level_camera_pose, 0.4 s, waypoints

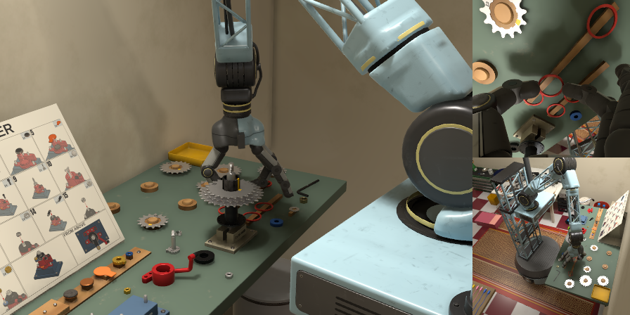R 8 579 1296, 3 100 0, 99 -3 11, 32, tips 0 -29 158, 30 104 171, 0 26 160, -30 103 172. Camera 618, 0 36 93, 100 0 0
R502645574503600500599497511032t500500500i500500500m500500500r500500500

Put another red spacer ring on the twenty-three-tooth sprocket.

R502626568504600502589496545017t500505498m500493497
